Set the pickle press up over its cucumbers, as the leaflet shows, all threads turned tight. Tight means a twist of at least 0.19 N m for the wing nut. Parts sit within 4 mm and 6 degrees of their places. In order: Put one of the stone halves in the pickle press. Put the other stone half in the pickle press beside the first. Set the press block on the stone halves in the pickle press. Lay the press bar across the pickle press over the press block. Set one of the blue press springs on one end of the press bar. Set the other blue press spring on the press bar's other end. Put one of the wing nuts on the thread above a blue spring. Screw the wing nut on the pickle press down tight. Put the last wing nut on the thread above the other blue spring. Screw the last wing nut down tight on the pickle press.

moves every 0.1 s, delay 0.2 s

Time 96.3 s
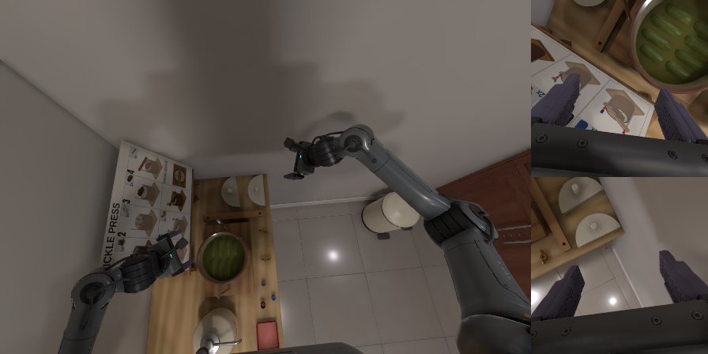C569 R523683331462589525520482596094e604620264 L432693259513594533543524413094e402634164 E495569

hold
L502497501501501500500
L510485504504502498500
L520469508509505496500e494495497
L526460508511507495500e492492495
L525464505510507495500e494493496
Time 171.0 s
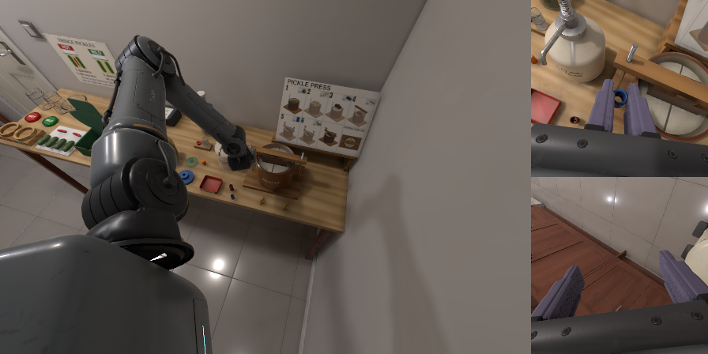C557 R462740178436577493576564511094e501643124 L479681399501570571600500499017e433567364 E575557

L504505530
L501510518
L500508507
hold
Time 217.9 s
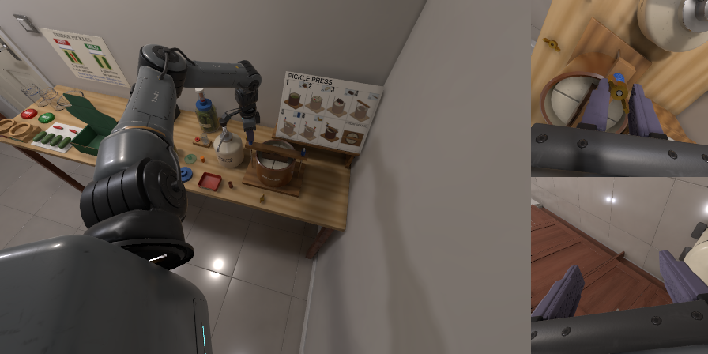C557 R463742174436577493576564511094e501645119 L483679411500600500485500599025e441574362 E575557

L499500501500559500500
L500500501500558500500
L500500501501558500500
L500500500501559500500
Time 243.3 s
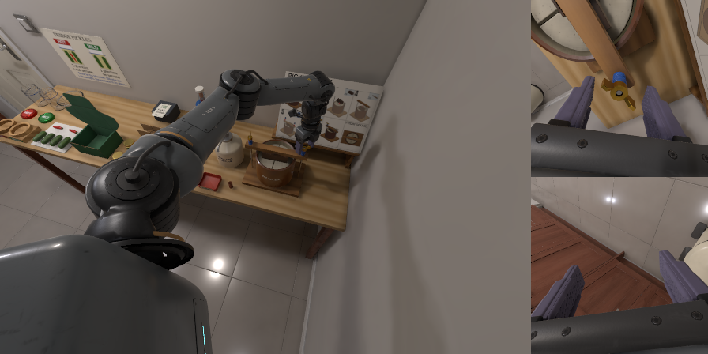C557 R463742174436577493576564511094e501645119 L542680394500600500577499564060e484585357 E575557

L500500500
hold
hold
hold
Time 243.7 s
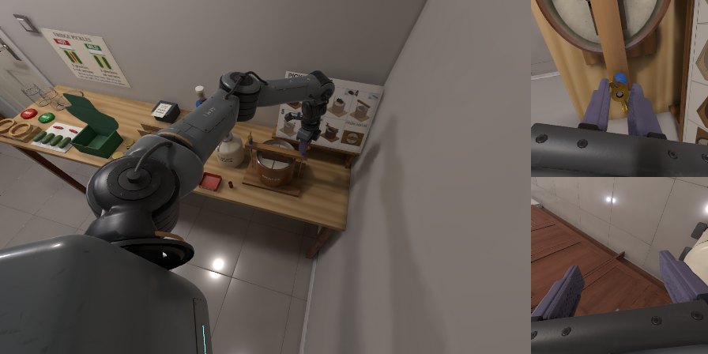C557 R463742174436577493576564511094e501645119 L542680394500600501560500580025e484586357 E575557

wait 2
L500500500500525500500
L500500500500550500500
L500500500500557500500
L500500500500558500500
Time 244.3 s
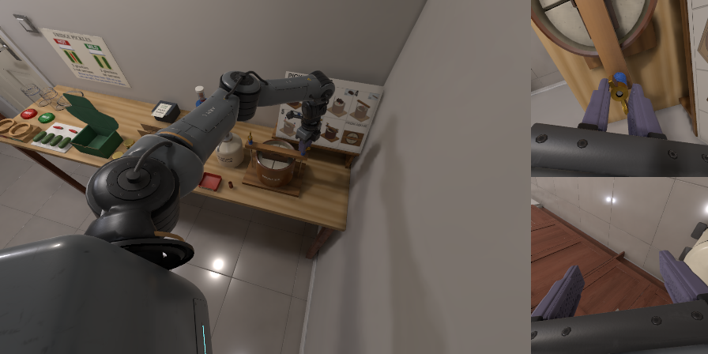C557 R463742174436577493576564511094e501645119 L542680394500600500579500561025e484586357 E575557

L500500500500559500500e502491501
L500500500500559500500
L500499500500558500500
L500499500501558500500
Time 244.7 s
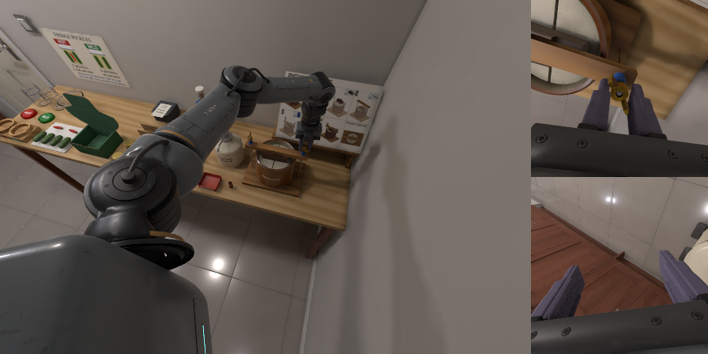C557 R463742174436577493576564511094e501645119 L542680394500600500597500477025e485583357 E575557

L500500500501559500500
L500500500500559500500
L500500500500558500500
L500500500500559500500
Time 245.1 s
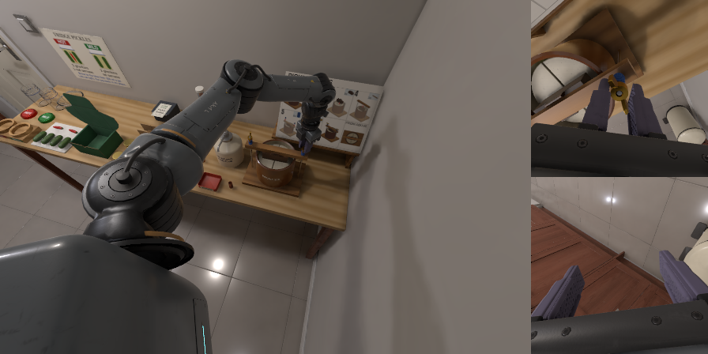C557 R463742174436577493576564511094e501645119 L542680394500600500543500410025e485580357 E575557

L500500500500559500500e504489500
L500500500500550500535
L500499500500509500500
L500500500500465500500
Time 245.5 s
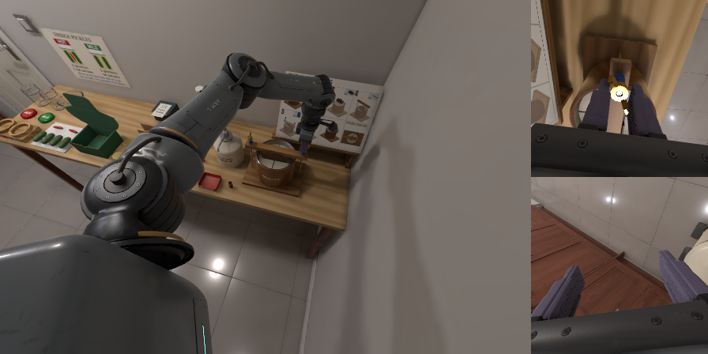C557 R463742174436577493576564511094e501645119 L542679394500600500458500409025e486577357 E575557

L500500500500445500500
L500500500500442500500
L500500500500442500500
L500500500500442500500
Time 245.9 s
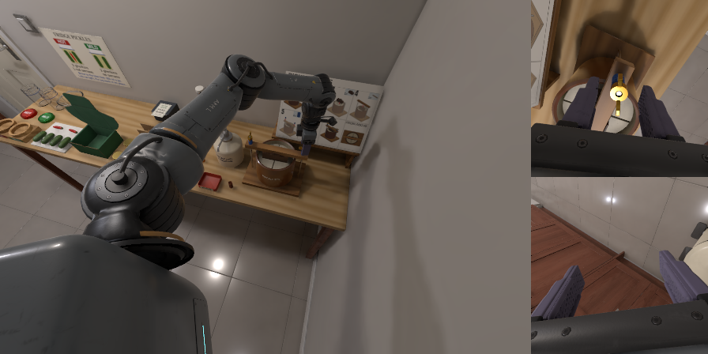C557 R463742174436577493576564511094e501645119 L542679394500600500506500400058e486577357 E575557

L500500500500442500500
L500500500500442500500
L500500500500443500500
L499500500500443500500
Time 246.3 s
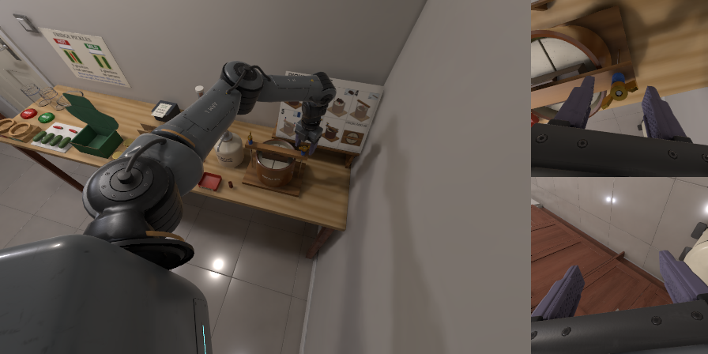C557 R463742174436577493576564511094e501645119 L542679394500600501581500442060e485581357 E575557

L500500500500442500500
L500500500499442499465
L500500500500442499500
L499500501500446500500e500502500
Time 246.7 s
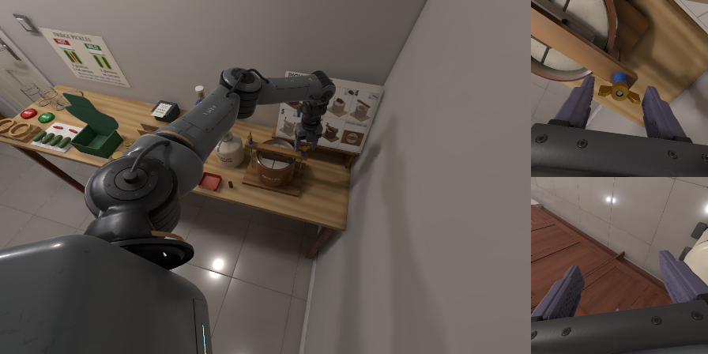C557 R463742174436577493576564511094e501645119 L543679394500600500597500526060e485584357 E575557

L500500500499465500500
L501500500500489500500
L501501499500521500500
L501500500500547500500
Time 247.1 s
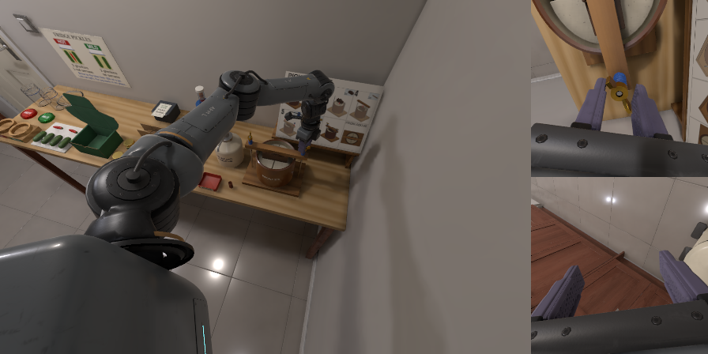C557 R463742174436577493576564511094e501645119 L542679394500600500562500579027e484586357 E575557

L501500500500557500497
L500500500500558500500
L500499500500559500500
L500499500501559500500
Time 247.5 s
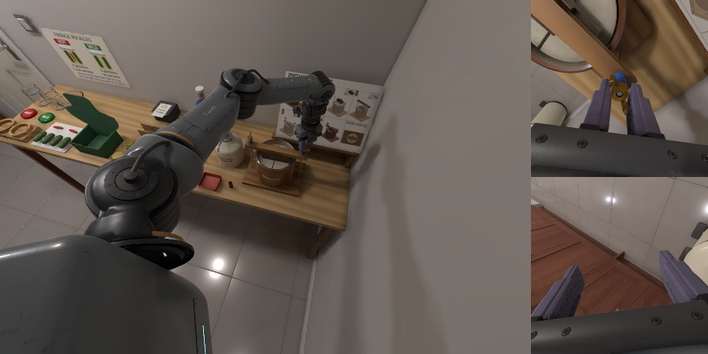C557 R463742174436577493576564511094e501645119 L542679394500600500598500522023e485584357 E575557

L500500500501558500500
L500500500500558500500
L500500500500559500503e503491501
L500500500500559500500
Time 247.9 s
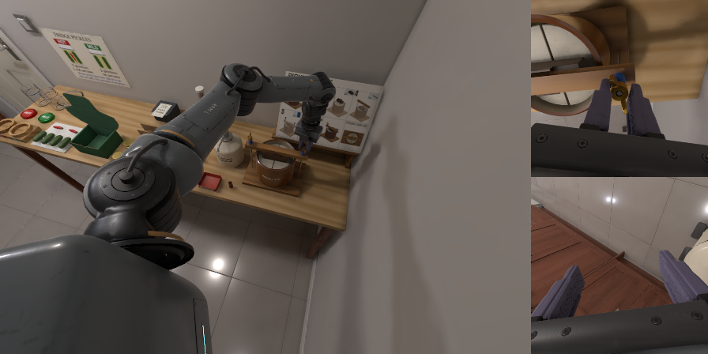C557 R463742174436577493576564511094e501645119 L542679394500600500578500438023e485582357 E575557

L500500500500559500500
L500500500500558500500
L500500500501558500503
L500500500500551500534
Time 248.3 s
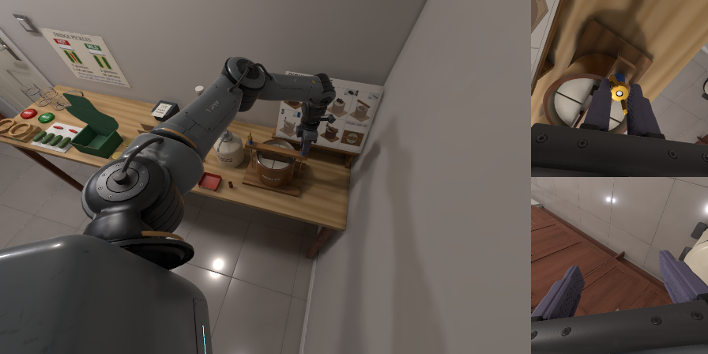C557 R463742174436577493576564511094e501645119 L542679394500600500500500400026e486579357 E575557

L500500500500509500500
L500500500500465500500
L499500500500446500500
L500500500500442500500
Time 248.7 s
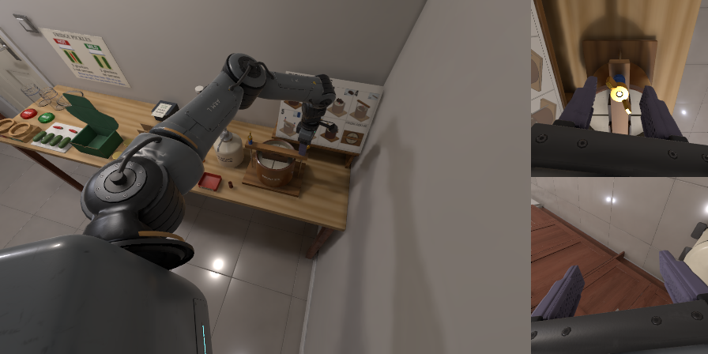C557 R463742174436577493576564511094e501645119 L542679394500600500463500407060e486577357 E575557

L500500500500442500500e500503500
L500500500500442500500
L501500500500442500500
L500500500500442500500
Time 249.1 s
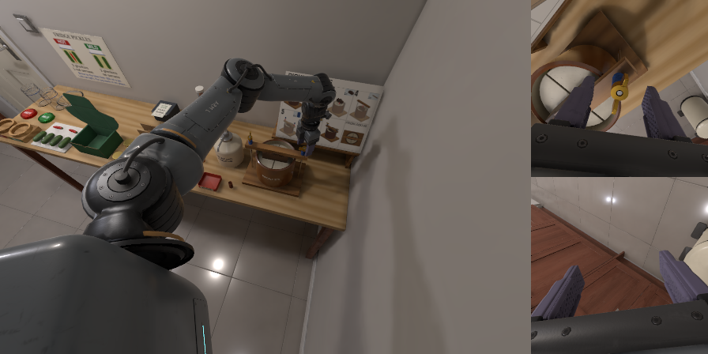C557 R463742174436577493576564511094e501645119 L542679394500600500548500412060e486579357 E575557

L500500500500442499500
L499500500500442500500
L499500500499442500500
L501500500500442500465
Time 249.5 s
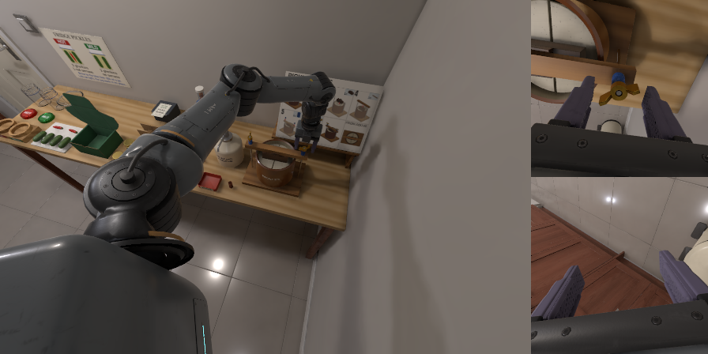C557 R463742174436577493576564511094e501645119 L542679394500600500598500482060e485582357 E575557

L500500500500443500500
L500500499500446500500
L500500500500465500500
L500500500500486500500
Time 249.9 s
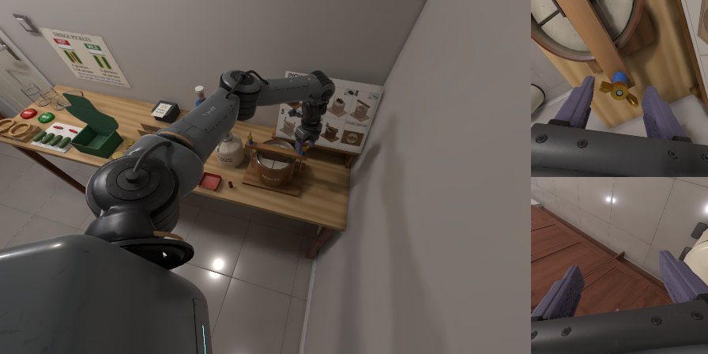C557 R463742174436577493576564511094e501645119 L542679394500600500576500565060e485585357 E575557

L500500500500496500500
hold
hold
hold
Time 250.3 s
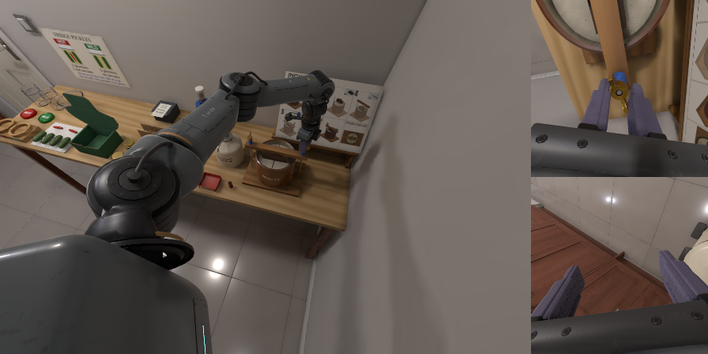C557 R463742174436577493576564511094e501645119 L542679394500600500560500580025e484587357 E575557

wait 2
L500500500500525500500
L500500500500550500500
L500500500500558500500e501491501
L500500500500558500497
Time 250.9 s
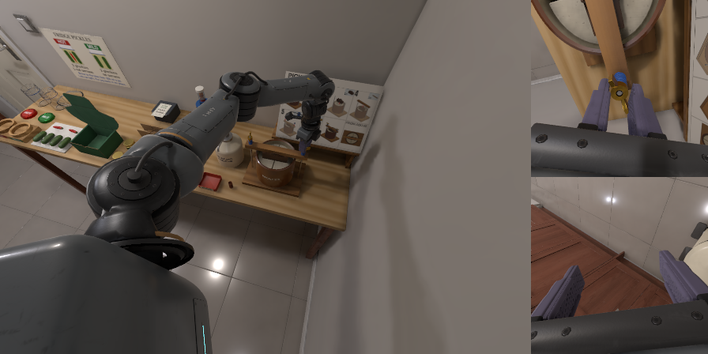C557 R463742174436577493576564511094e501645119 L542679394500600500572500570025e484586357 E575557

L500500500500558500509
L500500500500559500500
L500500500501559500500
L500500500501558500500
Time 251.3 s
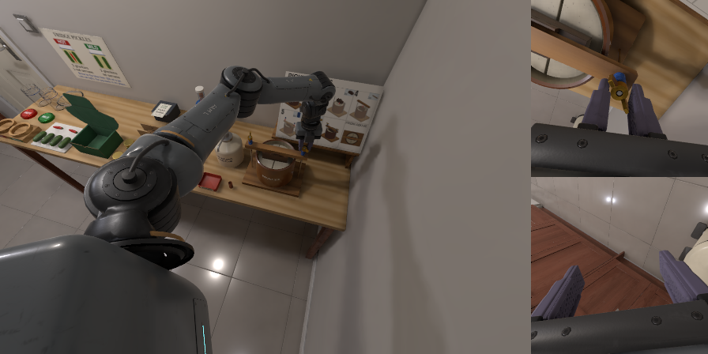C557 R463742174436577493576564511094e501645119 L542679394500600500599500489025e485583357 E575557

L500500500500558500500
L500500500500559500500
L500500500500559500500e503489500
L500500500500558500500
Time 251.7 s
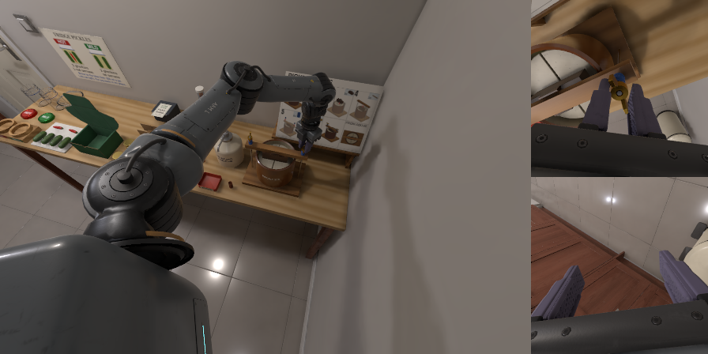C557 R463742174436577493576564511094e501645119 L542680394500600500553500415025e485581357 E575557

L500499500500558500500
L500499500500550500535
L500500500500509500500
L500500500500465500500
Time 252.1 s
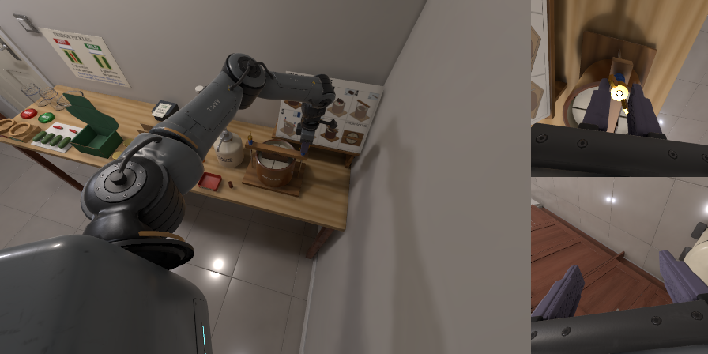C557 R463742174436577493576564511094e501645119 L542679394500600500467500406025e486576357 E575557

L499500500500446500500
L500500500500443500500
L500500500500442500500
L500500500500442500500
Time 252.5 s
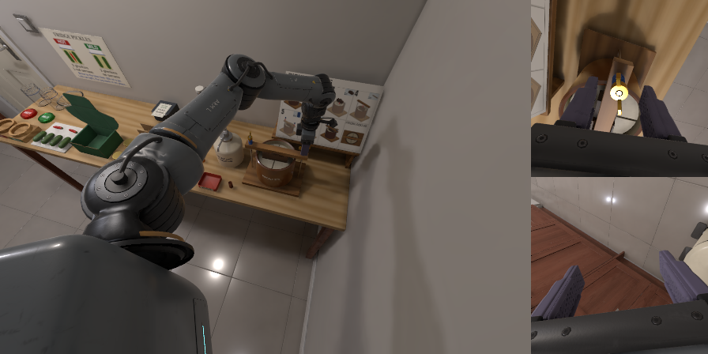C557 R463742174436577493576564511094e501645119 L542679394501600500495500400059e486578357 E575557

L500500501500442500500
L500500500500442500500
L500500499500442500500
L500500500500442500500
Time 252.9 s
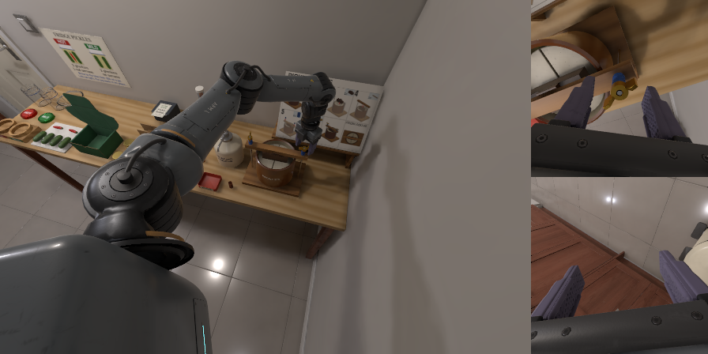C557 R463742174436577493576564511094e501645119 L542679394500600500574500433060e485581357 E575557

L500500500500442500500
L500500500500443499465
L500500500499443499500e501503501
L500500500499446500500
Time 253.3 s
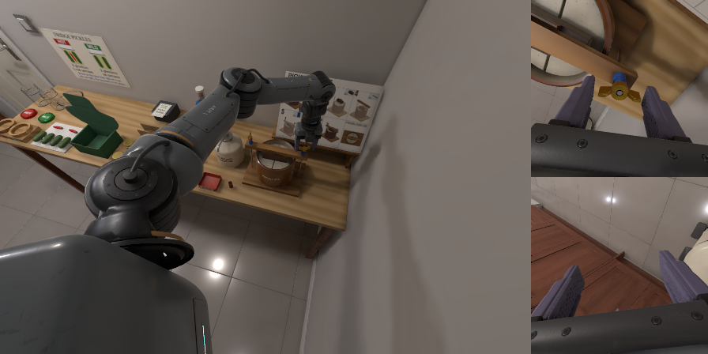C557 R463742174436577493576564511094e501645119 L542679394500600501599500516060e485584357 E575557

L501500500500464500500
L500501500500489500500
L500500500500521500500
L500500500500547500500
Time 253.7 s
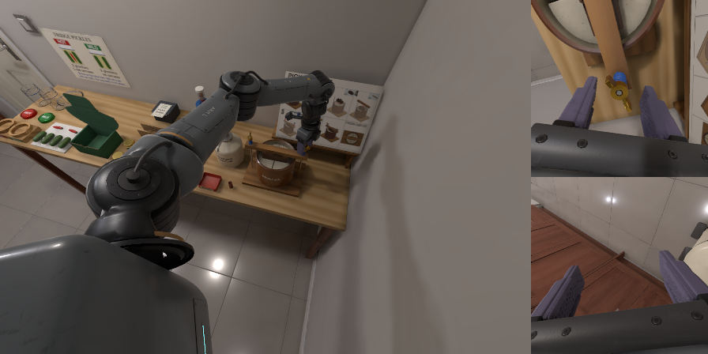C557 R463742174436577493576564511094e501645119 L542679394500600500562500578047e484586357 E575557

L501499500500557500500
L501499500501558500500
L501499500501559500500
L500500500500559500500
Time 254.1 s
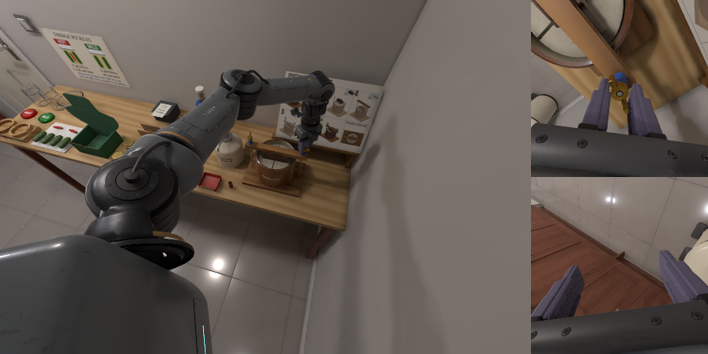C557 R463742174436577493576564511094e501645119 L542680394500600500594500533025e485585357 E575557

L500500500500559500500
L500500500500559500500e501490500
L500500500500558500500
L500500500500558500500
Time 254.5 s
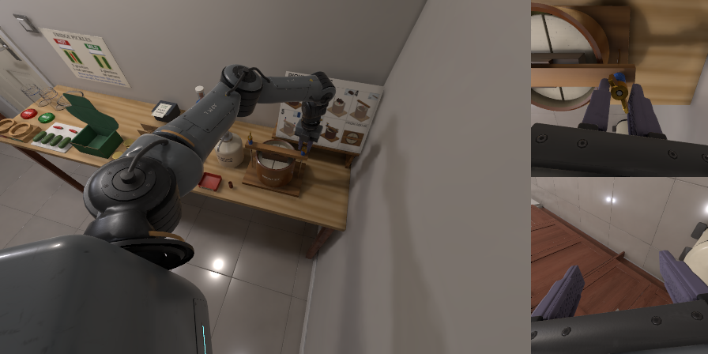C557 R463742174436577493576564511094e501645119 L542679394500600500584500446025e485582357 E575557

L500500500500559500500
L500500500501559500500
L500500500501558500500
L500500500500550500535
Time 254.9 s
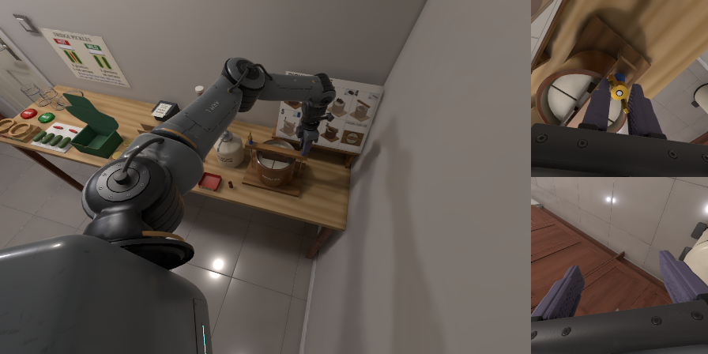C557 R463742174436577493576564511094e501645119 L542679394500600500511500401025e486579357 E575557

L500500500500509500500
L500500500500465500500
L500500500500446500500
L500500500499442500500
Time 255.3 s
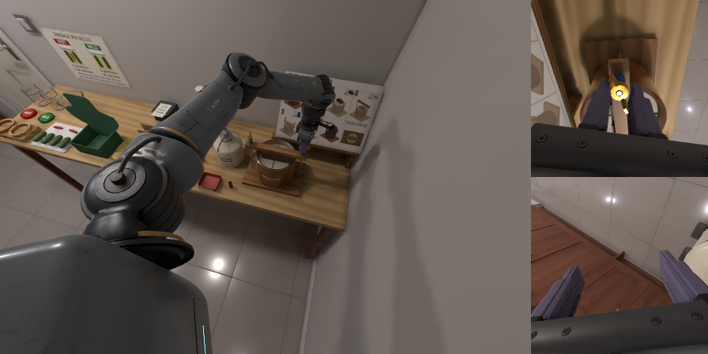C557 R463742174436577493576564511094e501645119 L542679394501600500455501411025e486577357 E575557

L500500500499442500500
L500500500500442500500
L500500500500442500500e498503500
L500500500500442500500
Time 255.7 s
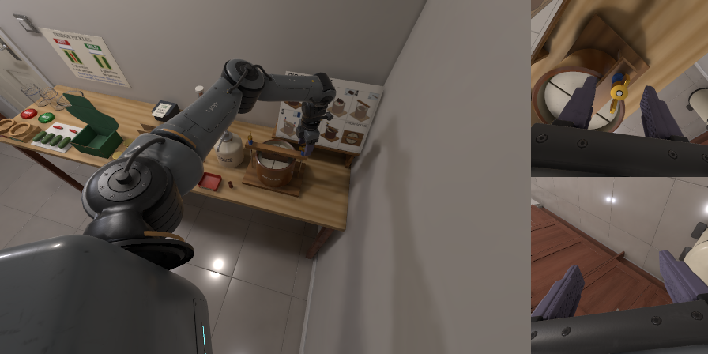C557 R463742174436577493576564511094e501645119 L542679394500600500538500408060e486580357 E575557

L500499500500442500500
L499500500500443500500
L500500501500442500500
L500500500500442500465
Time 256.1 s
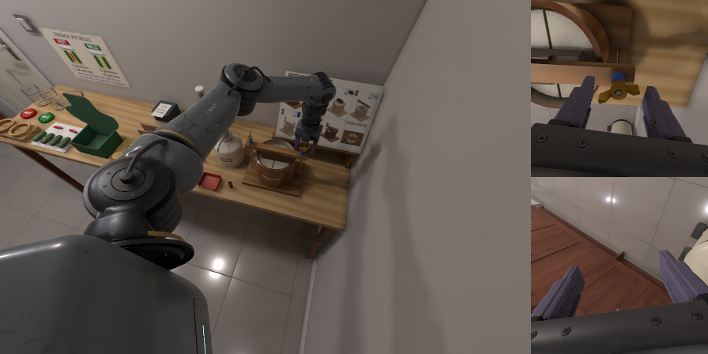C557 R463742174436577493576564511094e501645119 L542679394500600500596500472060e485582357 E575557

L500500500500443500500
L499501500500446500500
L500500500500465500500
L501500499500485500500
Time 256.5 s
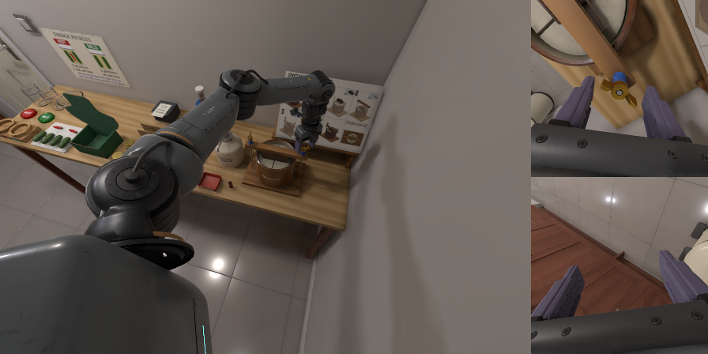C557 R463742174436577493576564511094e501645119 L542679394500600500583500556060e484585357 E575557

hold
L500500500
hold
hold
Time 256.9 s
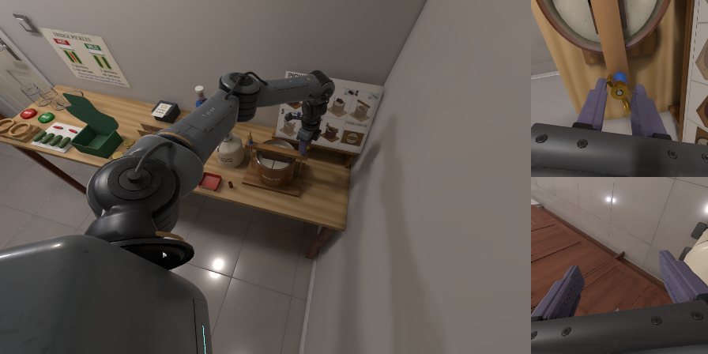C557 R463742174436577493576564511094e501645119 L543679394500600501559499580025e484587357 E575557

hold
hold
L500500500500525500500
L500500500500550500500
L500500500500558500500e503491502
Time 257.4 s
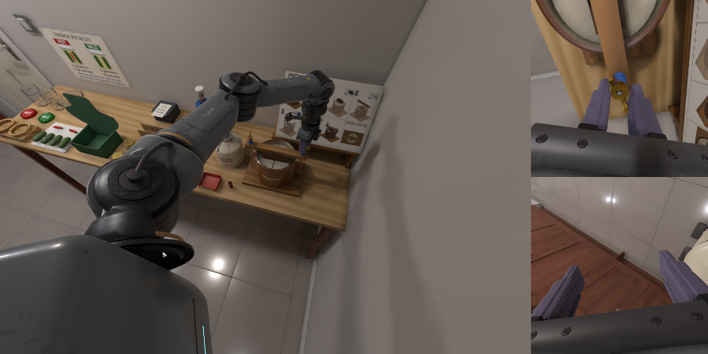C557 R463742174436577493576564511094e501645119 L542679394500600501560500580025e484587357 E575557

L500500500500558500500
L500500500500558500500
L500500500500559500500
L500500500501559500500
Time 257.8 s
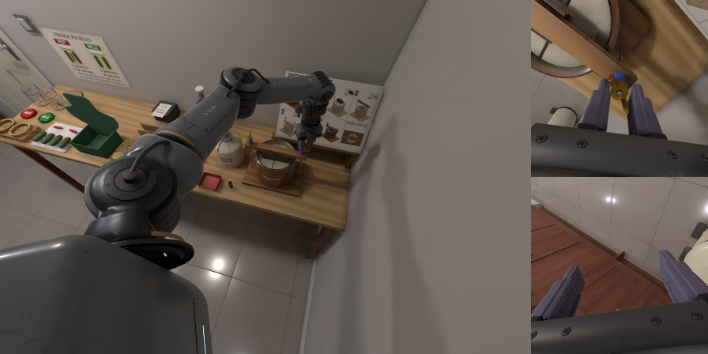C557 R463742174436577493576564511094e501645119 L542679394500600500599500511025e485584357 E575557

L500500500501559500500
L500500500500558500497
L500500500500558500490
L500500500500559500497
